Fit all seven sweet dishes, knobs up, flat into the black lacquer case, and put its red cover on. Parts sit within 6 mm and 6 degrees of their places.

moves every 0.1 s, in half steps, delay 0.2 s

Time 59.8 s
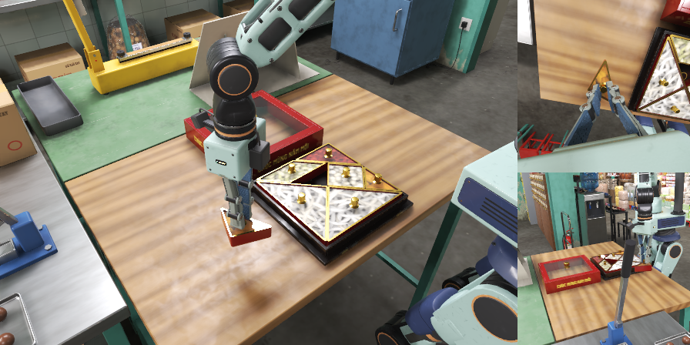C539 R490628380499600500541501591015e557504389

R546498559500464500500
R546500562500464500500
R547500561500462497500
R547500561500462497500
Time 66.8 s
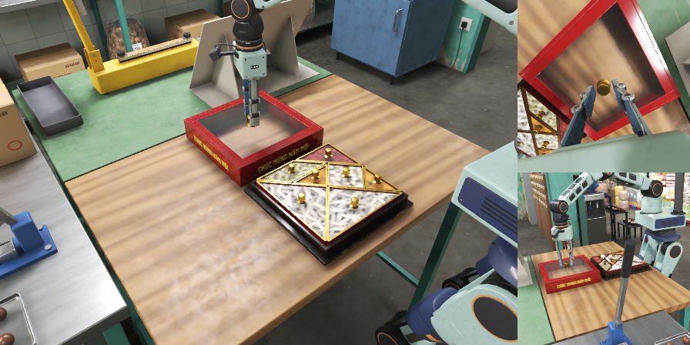C539 R491638479500600500473500596040e562533442

R501498499500500500460
hold
R500500500
hold
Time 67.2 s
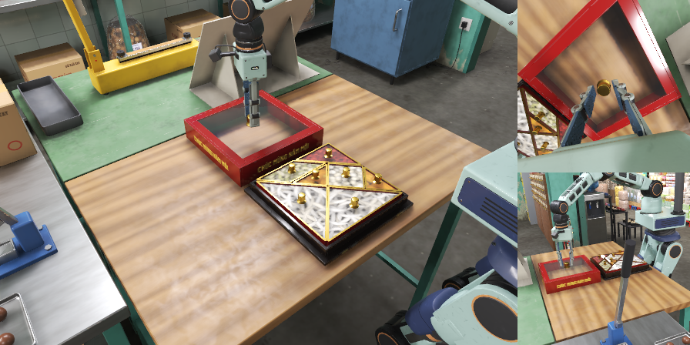C539 R491639479500600500473500596038e562533442

hold
hold
R500498500
R500486500
R501468499
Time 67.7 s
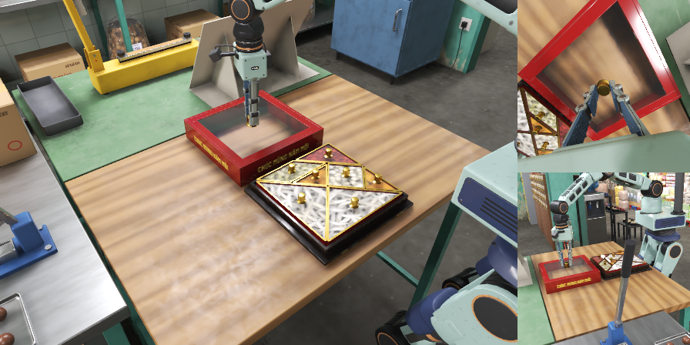C539 R491639479500600500473500596027e562533442

R505444494
R512426484
R528424461
R546434439
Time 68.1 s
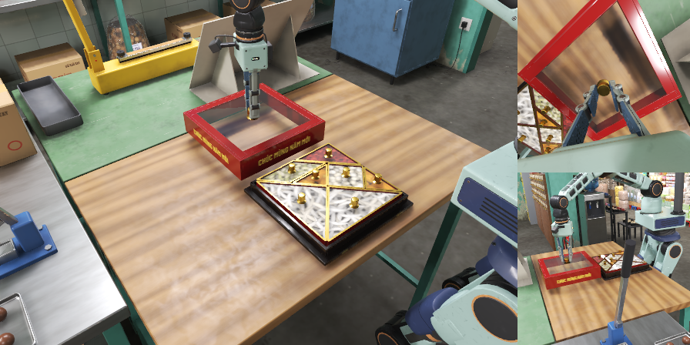C539 R492631478500600500473500596027e564529441

R558460423
R563484414499498499500
R568496410
R568496410e541444465
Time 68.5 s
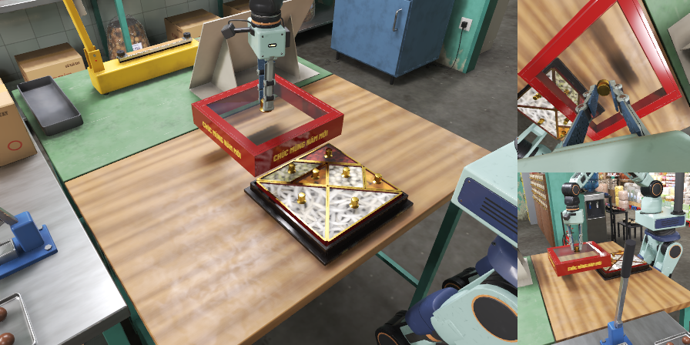C539 R503620464499600501473499596027e573510434

R568496410
R566496411
R563498411497498497500
R565500413
